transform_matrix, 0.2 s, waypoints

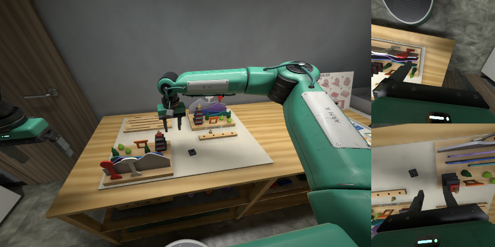R 576 -23 185, 0 1 -100, -8 100 1, 50. L 431 364 255, 0 0 -100, 0 100 0, 110. Base. Head -9 39. Camera 139 -12 566, 76 -13 -63, -16 -99 0
right matrix: -0.997 -0.080 0.000 0.576 -0.080 0.997 0.005 -0.023 0.000 0.005 -1.000 0.185; gripper: 0.050
left matrix: -1.000 -0.001 0.002 0.431 -0.001 1.000 -0.003 0.364 -0.002 -0.003 -1.000 0.255; gripper: 0.110
base: 0.000 0.000 0.000
head: -0.161 0.681

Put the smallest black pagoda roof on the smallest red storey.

right matrix: -0.996 -0.085 -0.004 0.555 -0.085 0.996 0.003 -0.091 0.004 0.003 -1.000 0.115
left matrix: -1.000 -0.001 -0.001 0.431 -0.001 1.000 0.001 0.364 0.001 0.001 -1.000 0.255
base: 0.000 0.001 0.000
head: -0.175 0.681
